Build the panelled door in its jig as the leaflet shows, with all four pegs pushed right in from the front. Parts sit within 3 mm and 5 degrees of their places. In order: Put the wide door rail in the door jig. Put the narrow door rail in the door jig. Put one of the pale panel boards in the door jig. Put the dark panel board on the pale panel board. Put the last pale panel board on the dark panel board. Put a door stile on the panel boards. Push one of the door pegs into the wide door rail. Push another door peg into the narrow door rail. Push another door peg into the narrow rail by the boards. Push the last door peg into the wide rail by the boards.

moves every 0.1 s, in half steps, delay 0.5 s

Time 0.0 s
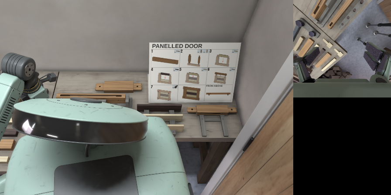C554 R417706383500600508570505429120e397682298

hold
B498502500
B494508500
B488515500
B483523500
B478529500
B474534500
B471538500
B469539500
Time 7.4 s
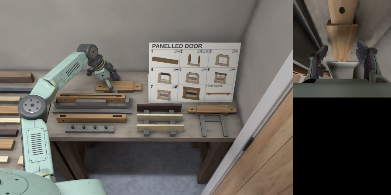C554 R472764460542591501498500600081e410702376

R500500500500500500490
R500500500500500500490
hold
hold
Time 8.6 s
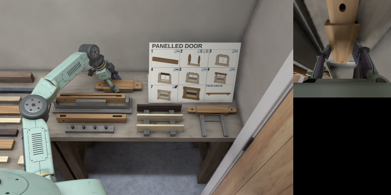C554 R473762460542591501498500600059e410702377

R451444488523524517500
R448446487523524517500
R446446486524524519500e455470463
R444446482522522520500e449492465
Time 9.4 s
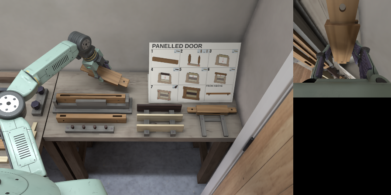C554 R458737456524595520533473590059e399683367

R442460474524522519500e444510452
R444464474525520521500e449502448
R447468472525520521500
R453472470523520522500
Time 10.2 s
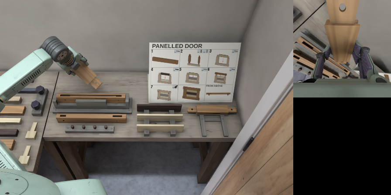C554 R433718446507587549568460561059e376682348

R475492471523518522500
R479496471523518523500
R481500471523518523500
R486502473522518524500
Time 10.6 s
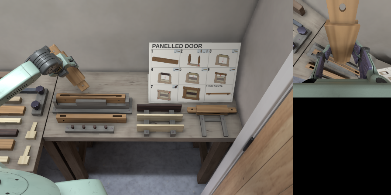C554 R424714440502577563582463543059e367680334

R489504476522518526500
R492508479522516524500
R496510482522516524500
R497510486520516525500
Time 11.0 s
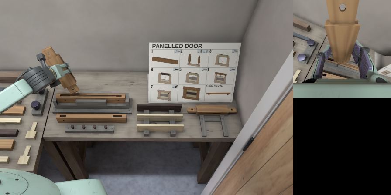C554 R419712433499565576593472525059e360682321

R499508492516512520500
R501506496511508513500
hold
R500502500501500502500
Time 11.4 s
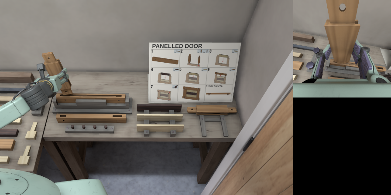C554 R416714428499551586599487510059e356685311

hold
hold
R500506500
R498512501
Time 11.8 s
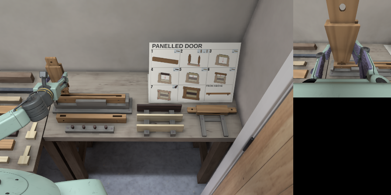C554 R416715427500542591600499501059e354690306

R500518500e498506501
R500520500
R500530500
R500542500
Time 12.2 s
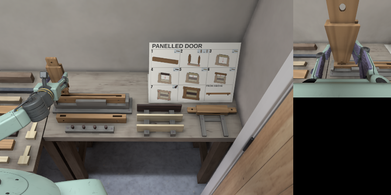C554 R416715427499542591600500501059e354690307

R500542500
R502534499
R501522497e501506504
R500512500e501500502
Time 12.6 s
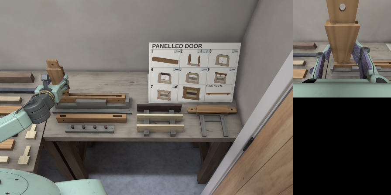C554 R416720427499542591600500501059e353692307

Re500500500
hold
hold
R500504500498500501510
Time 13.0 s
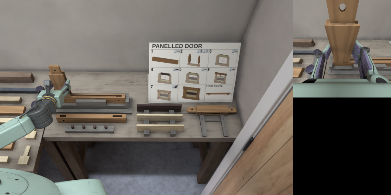C554 R416728427499542591600500501059e352699308

R500504500498500501509
hold
hold
hold
hold
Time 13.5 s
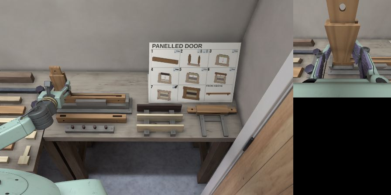C554 R416728427499542591600500501059e352699308

hold
hold
hold
hold
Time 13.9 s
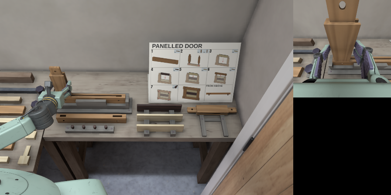C554 R416729427499542591600500501068e352698309

hold
hold
hold
hold
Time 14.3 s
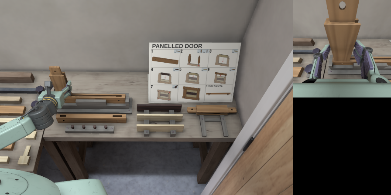C554 R416729427499542591600500501068e352698309

R500494487500500500512
R499486473
R499482462499498498500
R503486463497496497500
R522496473490492489500
R539510484481488482500e512472538
R560520491477484478500e523470575
R574524494475482479500e529478596
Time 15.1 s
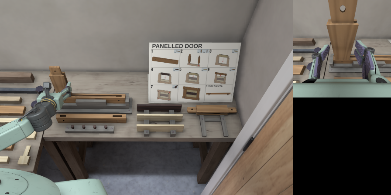C554 R416727423499542591600500501077e352697306

R590526497475480477500e539482613
R593526498475480477484e551484616
R602524499475480477500e562486618
R604522500475480477500e568490611
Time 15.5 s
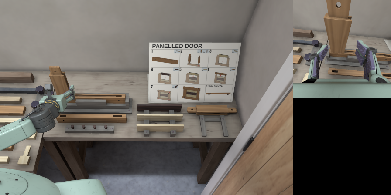C554 R422727418497551586599491508080e353694307

R607518501475480477500
R608514505475480477500
R613510506475480477500
R615510505474480475500
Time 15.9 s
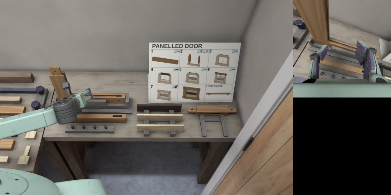C554 R441733417496566575594477526077e361690329

R613506508477480477500
R612504508477480477500
R616502509477478477500
R614502510477480478500
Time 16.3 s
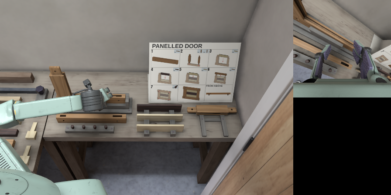C554 R464736418497580560584469544064e377689352

R614504510477480477500
R612504510477478477500
R616506509477478477500
R613508508478480476500
